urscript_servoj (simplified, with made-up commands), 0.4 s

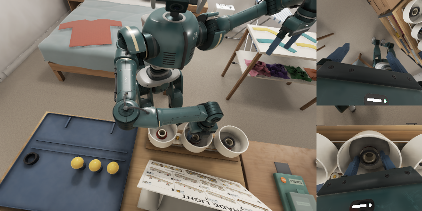R joints 82 25 -88 97 -97 91 -87, 449 -66 92, 0 -2 -100, 35 94 -1, 60. L joints 149 63 -112 102 -57 115 -139, 351 332 401, 0 0 -100, 0 -100 0, 110. Torso joints 436. Base. Camera 609 -397 736, -50 31 -81, 45 89 7
right: servoj([1.4388, 0.4370, -1.5335, 1.6969, -1.6999, 1.5826, -1.5223])
right: rq_move(117)
left: servoj([2.6063, 1.0913, -1.9629, 1.7755, -0.9974, 2.0026, -2.4215])
left: rq_move(0)
set_torso([0.436])
set_base([0.000, 0.000, 0.0000])

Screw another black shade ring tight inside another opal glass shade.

right: servoj([1.4574, 0.4388, -1.5563, 1.6995, -1.6872, 1.5652, -2.1862])
